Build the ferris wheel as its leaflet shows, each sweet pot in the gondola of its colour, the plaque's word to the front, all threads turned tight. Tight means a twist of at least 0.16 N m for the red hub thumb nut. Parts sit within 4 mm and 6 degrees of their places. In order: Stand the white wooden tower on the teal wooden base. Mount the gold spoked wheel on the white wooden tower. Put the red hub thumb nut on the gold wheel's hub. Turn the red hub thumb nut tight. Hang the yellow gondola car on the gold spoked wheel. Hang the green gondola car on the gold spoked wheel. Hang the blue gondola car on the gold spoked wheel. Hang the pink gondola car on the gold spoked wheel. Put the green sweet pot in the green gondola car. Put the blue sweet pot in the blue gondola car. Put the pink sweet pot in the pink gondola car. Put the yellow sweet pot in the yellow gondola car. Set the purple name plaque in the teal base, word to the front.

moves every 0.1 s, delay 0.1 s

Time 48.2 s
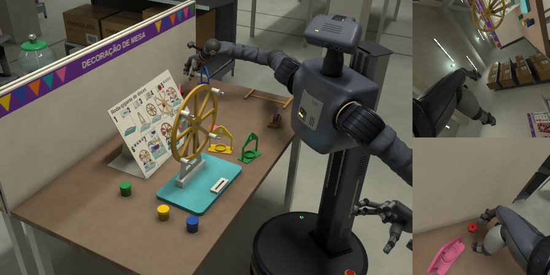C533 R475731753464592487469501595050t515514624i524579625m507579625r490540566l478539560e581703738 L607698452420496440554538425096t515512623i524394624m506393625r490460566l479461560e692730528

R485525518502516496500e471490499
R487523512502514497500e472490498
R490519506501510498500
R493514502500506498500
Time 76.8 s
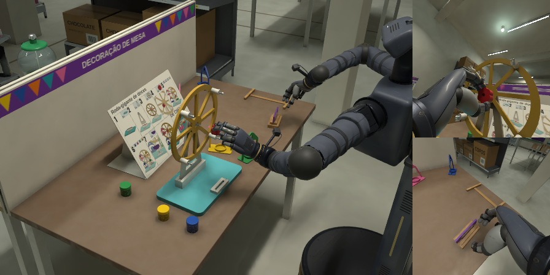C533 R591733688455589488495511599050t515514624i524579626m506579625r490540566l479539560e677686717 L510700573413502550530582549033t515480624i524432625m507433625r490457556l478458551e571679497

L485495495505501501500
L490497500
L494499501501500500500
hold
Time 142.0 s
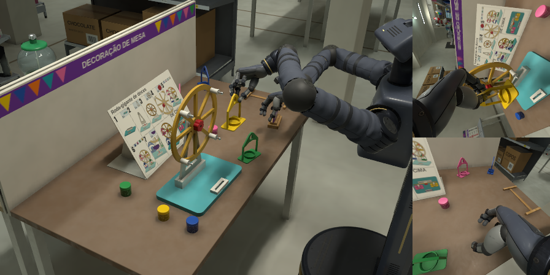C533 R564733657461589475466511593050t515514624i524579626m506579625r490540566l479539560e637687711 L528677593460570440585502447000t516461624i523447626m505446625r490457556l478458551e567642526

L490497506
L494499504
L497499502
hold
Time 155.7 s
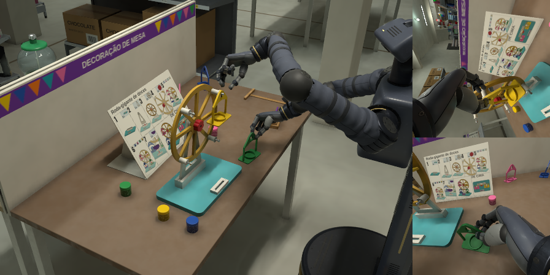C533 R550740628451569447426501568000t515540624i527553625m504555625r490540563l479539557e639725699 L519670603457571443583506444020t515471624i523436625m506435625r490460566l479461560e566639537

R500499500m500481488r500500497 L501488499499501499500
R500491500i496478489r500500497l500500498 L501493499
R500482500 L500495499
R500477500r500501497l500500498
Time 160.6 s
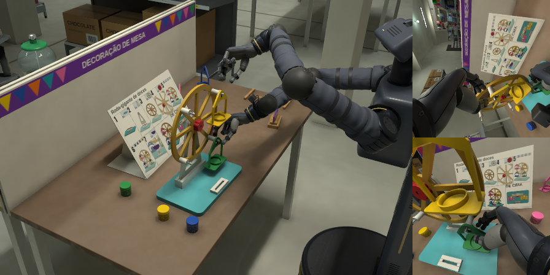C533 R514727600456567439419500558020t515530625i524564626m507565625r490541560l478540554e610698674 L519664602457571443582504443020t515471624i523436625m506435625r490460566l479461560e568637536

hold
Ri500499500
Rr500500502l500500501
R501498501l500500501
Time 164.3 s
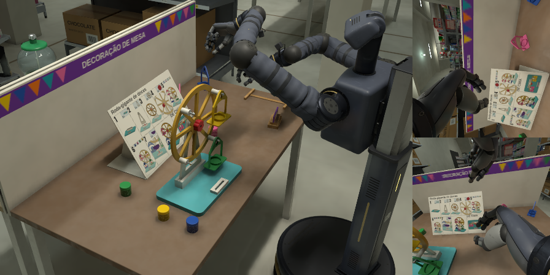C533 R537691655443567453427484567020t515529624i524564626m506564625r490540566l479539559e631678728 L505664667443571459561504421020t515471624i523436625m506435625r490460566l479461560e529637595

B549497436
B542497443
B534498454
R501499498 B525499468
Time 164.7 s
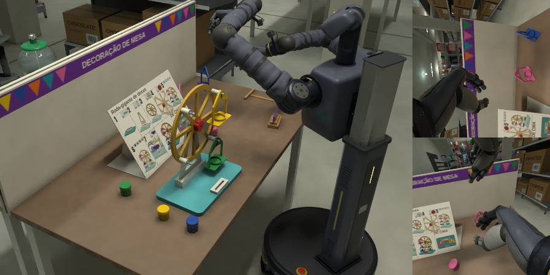C533 R535692698434567467444485582020t515529624i524564626m506564625r490540566l479539559e641678745 L507665718435571473542503409020t515471624i523436625m506435625r490460566l479461560e516637636

L500498496 B515499482
L499498495
R500499496 L499498495
R500499497
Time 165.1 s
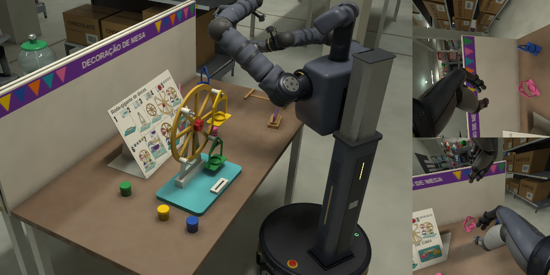C533 R536692711432567471449485585020t515529624i524564626m506564625r490540566l479539559e645678751 L509664732433571477536503407020t515471624i523436625m506435625r490460566l479461560e513637649

hold
L500501502500499500500
hold
hold
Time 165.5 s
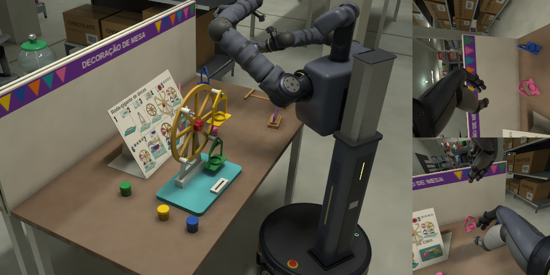C533 R536692710432567472449485585020t515529624i524564626m506564625r490540566l479539559e645678751 L509664731433571477537504407020t515471624i523436625m506435625r490460566l479461560e513637649

hold
L494508505502500498500t500504500i500496500m500496500
L488518513504500496500
L480528519506500492500
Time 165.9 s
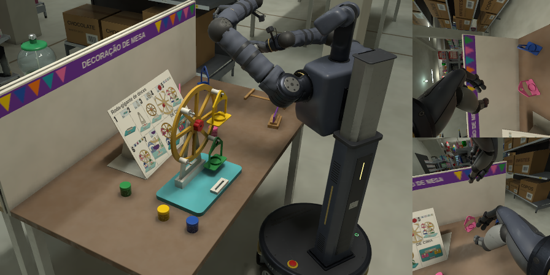C533 R536691710432567472450484585020t515529624i524564626m506564625r490540566l479539559e645678751 L509664731433571477537504407020t515471624i523435625m506435625r490460566l479461560e512638649

L475533522509500489500
L474536523512499488500
L474536523514499487500e485526496
L476533522515500487500e485526494
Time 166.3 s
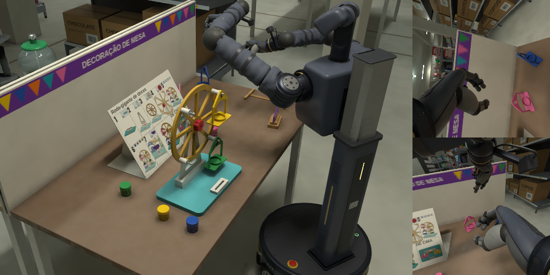C533 R536692710432567472450484585020t515529624i524564626m506564625r490540566l479539559e645678751 L499679741445583486539511408028t515475624i523432626m506431625r490460566l479461560e506648650

L477530520516500488500e486525492
L480529517516499488500
L482527516516499488500
L485524515517499489500
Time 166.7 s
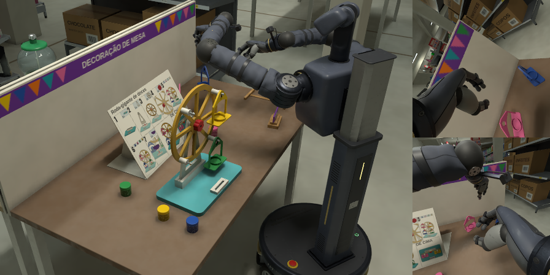C533 R536692710432567472450484585020t515529624i524564626m506564625r490540566l479539559e645678751 L490694750462592505543523413028t515475624i523432626m506431625r490460566l479461560e501659648

L487523513518498490500
L490522511518498491500
L492521510517497491500
L494519509517496492500
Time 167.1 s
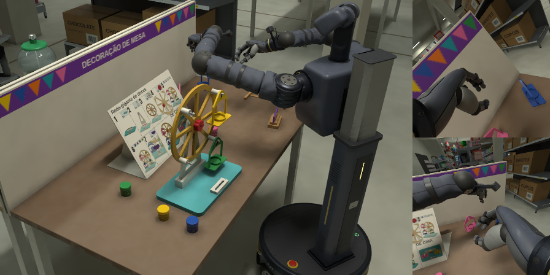C533 R536692710432567472450484585020t515529624i524564626m506564625r490540566l479539559e645678751 L485703757474593525549535420028t515475624i523432626m506431625r490460566l479461560e497670644

L496518508518495492500
L498517507518495493500
L500517506518494493500
L502516505517492493500e500525499
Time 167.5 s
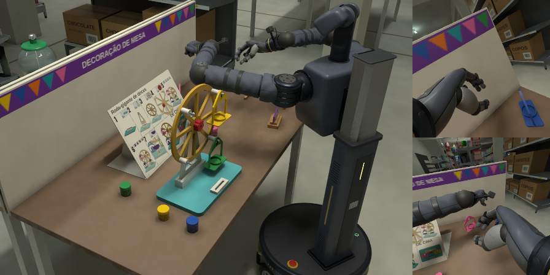C533 R536692710432567472450484585020t515529624i524564626m506564625r490540566l479539559e645678751 L483711762484585550559549436028t515475624i523432626m506431625r490460566l479461560e495680642

L505515505517492493500e501523501
L507513505516491493500e503525504
L508514504515490493500e505528507
L510513503515489493500e507526510
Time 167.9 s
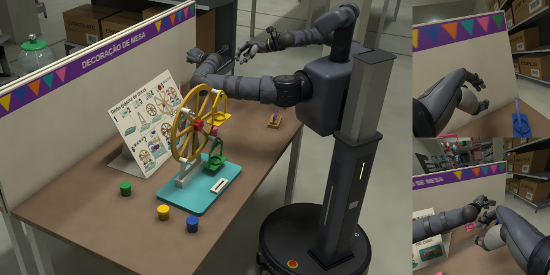C533 R536692710432567472450485585020t515529624i524564626m506564625r490540566l479539559e645678751 L485718765485572568571555457028t515475624i523432626m506431625r490460566l479461560e495691642

L512514502514488493500e508524511
L513512502513487492500e510522514
L514512502512487492500e511521515
L515512501511487491500e513520518
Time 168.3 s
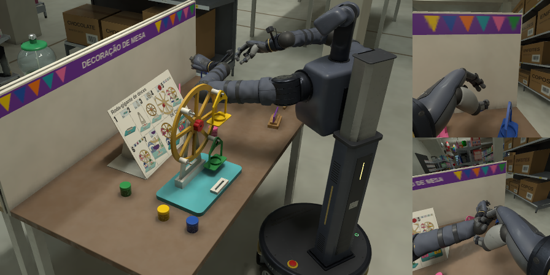C533 R536692710432567472450485585020t515529624i524564626m506564625r490540566l479539559e645678751 L489723766479558578583553483028t515475624i523432626m506431625r490460566l479461560e498702647

L515512501511487490500e514519518
L515511501510487489500e515517519
L515510501509487489500e517516520
L515510502508487488500e517514519
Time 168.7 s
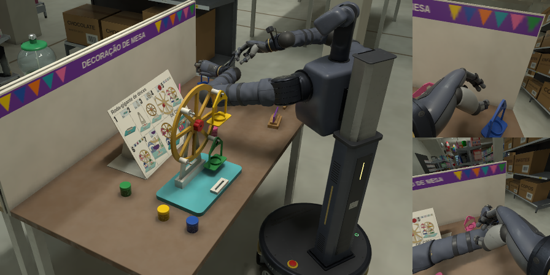C533 R536692710432567472450484585020t515529624i524564626m506564625r490540566l479539559e645678751 L495727767471549582591541508028t515475624i523432626m506431625r490460566l479461560e504710654

L515510502507487487500
L513509502506488487500
L511508502506489486500
L508506502505490487500
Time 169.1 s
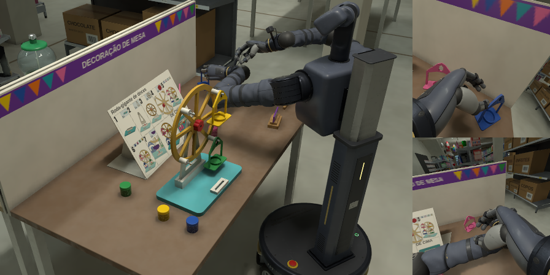C533 R536692710432567472450485585020t515529624i524564626m506564625r490540566l479539559e645678751 L501731767464546581593522529028t515475624i523432626m506431625r490460566l479461560e511716662

L505505502504492489500
L502503502503495492500e510509505
L501502502502497494500
L500501501501498497500
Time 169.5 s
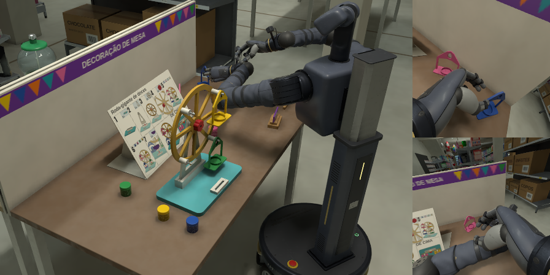C533 R536691710432567472450484585020t515529624i524564626m506564625r490540566l479539559e645678751 L504734768462546580591504541028t515475624i523432626m506431625r490460566l479461560e517719666

L500500501501499498500
hold
hold
hold
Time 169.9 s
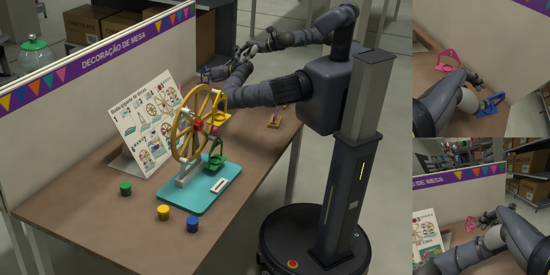C533 R536692710432567472450484585020t515529624i524564626m506564625r490540566l479539559e645678751 L504734769463547580591500542028t515475624i523432626m506431625r490460566l479461560e518720667

L497502505t500496500i500505500m500504500
L494506511
L493508516499500500500t500496500i500505500m500504500
L493509517t500496500i500506500m500504500
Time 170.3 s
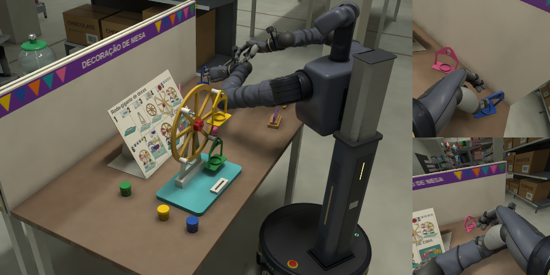C533 R536692710432567472450484585020t515529624i524564626m506564625r490540566l479539559e645678751 L502736772463547580591500542021t515471624i523436626m506435625r490460566l479461560e519720668

L493508515i500505500m500504500
L495507512t500497500i500506499m500504500
L497504508t500497500i500506499m500504500
L498502505t500497500i500505500m500504500
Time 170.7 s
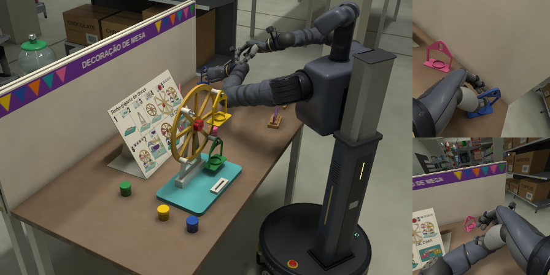C533 R536692710432567472450484585020t515529624i524564626m506564625r490540566l479539559e645678751 L499739778463547580591500542012t516468624i523442625m506439625r490460566l479461560e523720673

L499501502t499496500m500504500
Lt499496500i500504500m500504500
Lt500496500i500504500m500504500
Lt500501500i500501500m500504500
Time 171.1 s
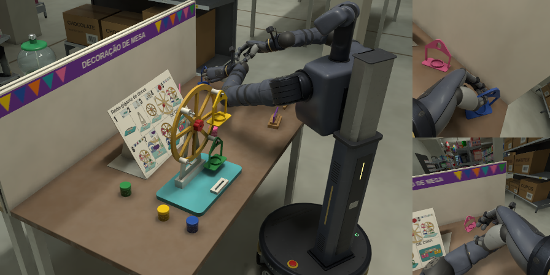C533 R536692710432567472450484585020t515529624i524564626m506564625r490540566l479539559e645678751 L499740779463547580591500542005t515465624i524446626m506444625r490460566l479461560e524720674

Lm500505500
Lt501490497i499506498m500503498
Lt503473490i497513495m499508495r500500497l500500498
Lt505461480i495519491m499514490l501500497
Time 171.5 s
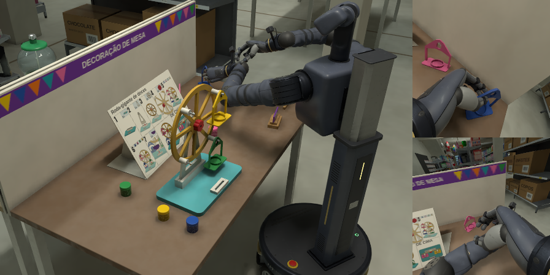C533 R536692710432567472450484585020t515529624i524564626m506564625r490540566l479539559e645678751 L499740779463547580591500542002t515465624i524448626m506447625r490460566l479461560e524720674

L500498500t505460478i494521489m499517489
L500490500i494522489m499518489r500500497l501499497
L500481500
L500476499r500500497l500500498
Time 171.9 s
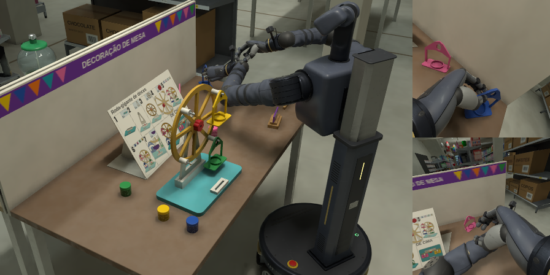C533 R536692710432567472450485585020t515529624i524564626m506564625r490540566l479539559e645678751 L499737779463547580591500542000t515462624i524448626m506447625r490460562l479461556e524719674

L500476499500501500500r500500497l500500498
L499483499502504500500
L498490499504507500500r500499497l500499498e486498488
L496494498506512499500e480500480
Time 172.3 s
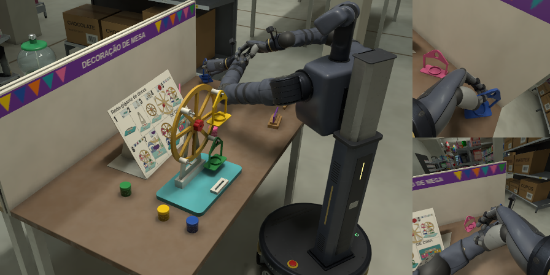C533 R537692710432567472450484585020t515529624i524564626m506564625r490540566l479539559e645678751 L499729779466546582592499539000t515462624i523448626m507447625r491460559l479460554e521717673

L494492496507515499500e477501473
L490487492506517500500r499499499l500499499e474499468
L486481489505518500500e472494465
L481472484503518501500e470487461
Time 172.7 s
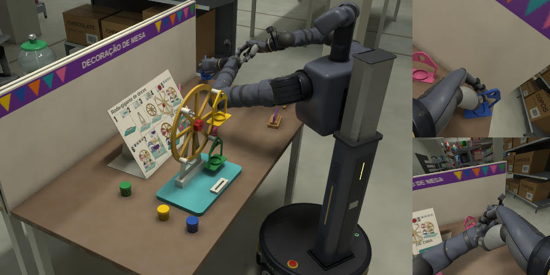C533 R536692710432567472450485585020t515529624i524564626m506564625r490540566l479539559e645678751 L496724777486539591598496517000t515462624i523448626m507447624r490458557l478459552e512716662

L478463479501518503500r500499499l500499499e470478460
L478457476498515505500e473473462
L479454475496512506500e478471467
L483453475495509507500e482468472
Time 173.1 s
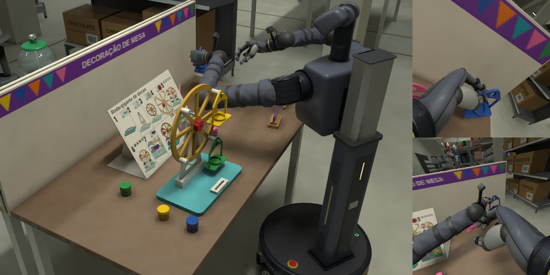C533 R536692710432567472449485585020t515529624i524564626m506564625r490540566l479539559e645678751 L488708768506539592600501493000t515462624i523448626m507447625r490458556l478458551e500708646

L487451475495508507500
L490451475495506508500
L493451476495504509500
L496451476495503509500
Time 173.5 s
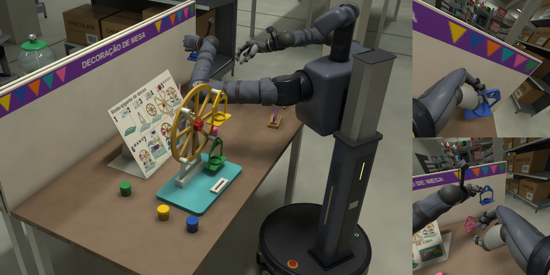C533 R536692710432567472450484585020t515529624i524564626m506564625r490540566l479539559e645678751 L483687757510547588598512483000t515462624i523448626m507447625r490457556l478458551e494695635

L499450476495503509500e496475488
L501450476495502510500e497474489
L504450476495502510500e499476491
L506451476495501510500e500476494
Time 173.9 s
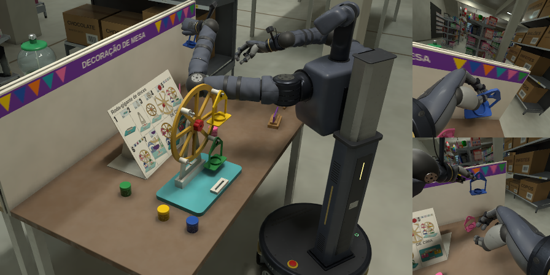C533 R536692710432567472450485585020t515529624i524564626m506564625r490540566l479539559e645677751 L482669747506553584595523479000t515462624i523448626m507447625r490457556l478458551e492685630

L507452476495501510500
L508451476496501510500
L510451475497500510500
L511452475497500510500
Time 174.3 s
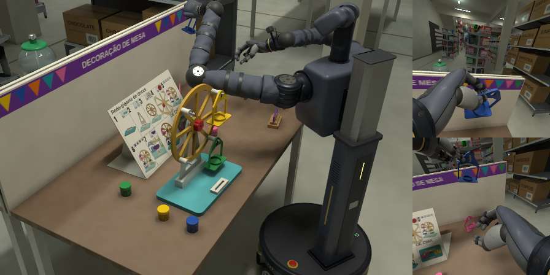C533 R536691710432567472450484585020t515529624i524564626m506564625r490540566l479539559e645678751 L485645735498560580590536475000t515462624i523448626m507447625r490457556l478458551e492675627

L512452475497500510500
L512453475497499510500e505474500
L512453475497499511500e506472499
L513453474497499510500
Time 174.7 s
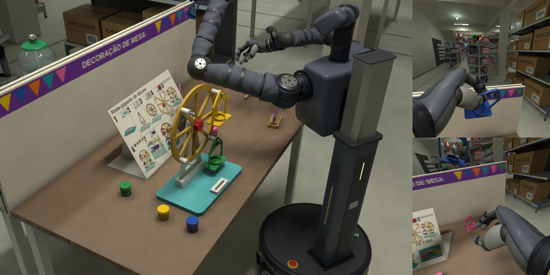C533 R536691710432567472450485585020t515529624i524564626m506564625r490540566l479539559e645678751 L490625724488563577583548473000t515462624i523448626m507447625r490457556l478458551e494666627

L513453474498500510500
L513454474498500510500
L512454473498499510500t507462479
L513455473498499510500
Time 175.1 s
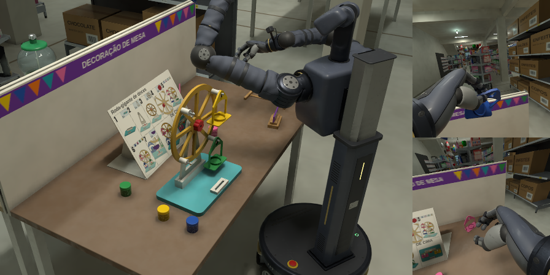C533 R536692710432567472450485585020t515529624i524564626m506564625r490540566l479539559e645678751 L495605713478563574575559472000t515462624i523448626m507447625r490457556l478458551e497655628

L512456473499499510500e512474497
L510461477499499509500e512475496
L508468481499499507500
L506478487500499505500
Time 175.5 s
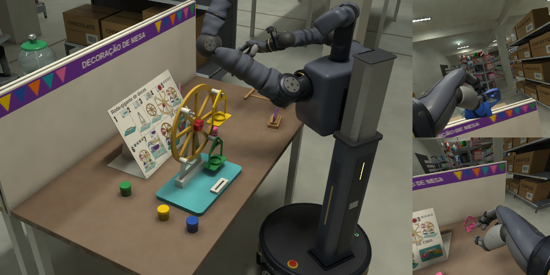C533 R536691710432567472450484585020t515529624i524564626m506564625r490540566l479539559e645678751 L499587702469561573567568471000t516462624i524448626m507447624r490457556l478458551e502644627

L504485491500500503500
L502491494500500502500
L501495496
L501497498
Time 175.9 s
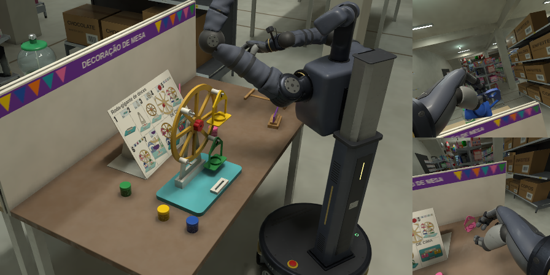C533 R536692710432567472450485585020t515529624i524564626m506564625r490540566l479539559e645678751 L501581698466560572564571471000t516462624i524448626m507447624r490457556l478458551e505639627

hold
hold
hold
B500500505
B500500516
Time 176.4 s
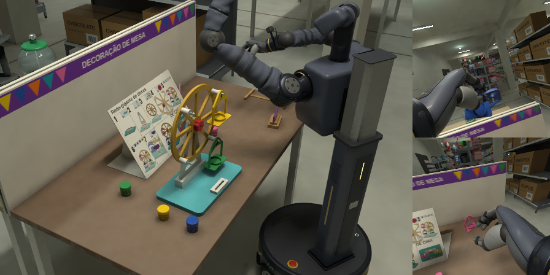C533 R536692710432567472450485585020t515529624i524564626m506564625r490540566l479539559e645678751 L501580698466560572564571471000t516462624i524448626m507447624r490457556l478458551e505639627

B500500526
R499500498 B501500526
B501500515
R501500501 B500500511
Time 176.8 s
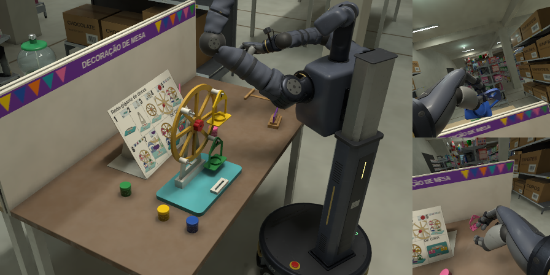C533 R532692704433567468445484582020t515529624i524564626m506564625r490540566l479539559e638678751 L497580690462560570566571475000t516462624i524448626m507447624r490457556l478458551e505639619

B500500519
R501499500 L501499500 B500500533
B500500547
R497500497 B500500559
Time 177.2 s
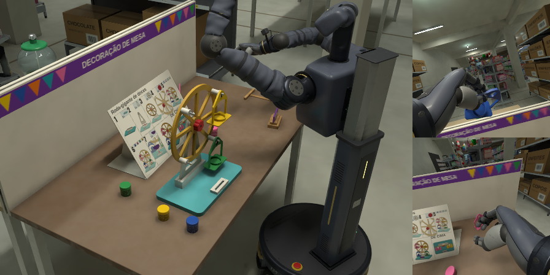C533 R529691700435567465441485579020t515529624i524564626m506564625r490540566l479539559e630678751 L495580685458560568567571478000t516462624i524448626m507447624r490457556l478458551e506639612

R499500498 L499500497 B501500567
B501500571
R501500500 Lt505463479i494523488m498517490 B501500573
B500500573
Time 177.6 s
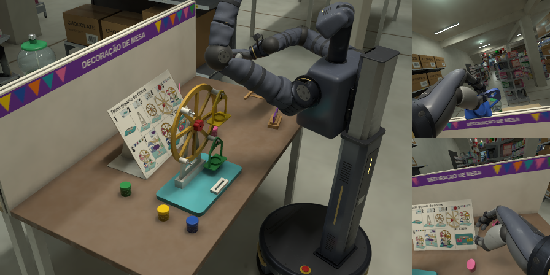C533 R516692676444567452426485565020t515529624i524564626m506564625r490540566l479539559e607678749 L486580654445560558570571493000t516462624i524448626m507447624r490457556l478458551e512639588

B501500569
B501500561
B501500551
B501500539
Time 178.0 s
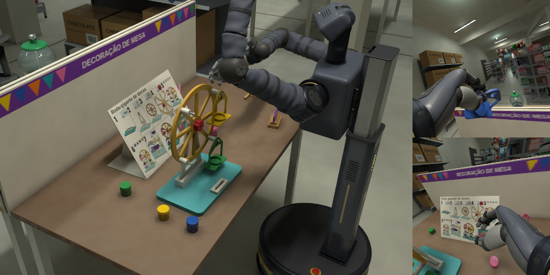C533 R510692654454567442415484550020t515529624i524564626m506564625r490540566l479539559e583678741 L484580626435560547570571506000t515462624i524448626m505447625r490457556l478458551e523639564

B501500525
R500500502 L500500502 B501500511
R500500503 L500500503
hold
